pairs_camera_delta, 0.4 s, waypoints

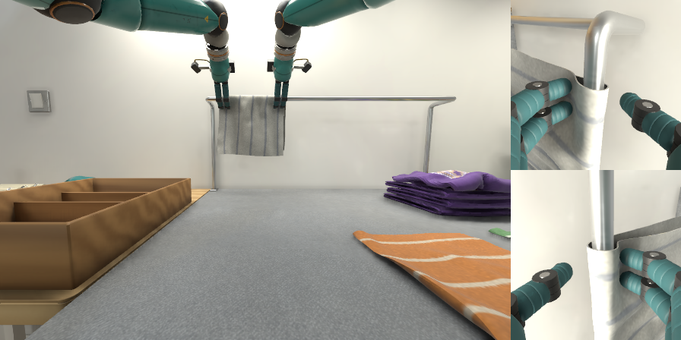R 80 -251 643, -1 50 86, 0 86 -50, 42, tips 0 -30 145, 12 29 147, -12 29 146. L -105 -248 641, -1 50 87, -2 -87 50, 42, tips 0 30 145, 12 -29 147, -12 -29 147. Base. Head 0 5. Camera 928, 0 -100 -9

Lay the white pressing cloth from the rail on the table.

R: position x=+0 y=+1 z=-1 grip=-9 thumb thumb_x=+0 thumb_y=+4 thumb_z=+0 index index_x=+0 index_y=-5 index_z=+0 middle middle_x=+0 middle_y=-5 middle_z=+0 | L: position x=+0 y=+0 z=+0 grip=-11 thumb thumb_x=+0 thumb_y=-5 thumb_z=+0 index index_x=+0 index_y=+5 index_z=+0 middle middle_x=+0 middle_y=+6 middle_z=+0 | base forward=+0 left=+0 turn_left=+0.0 | head pan=+0.1 tilt=+0.0
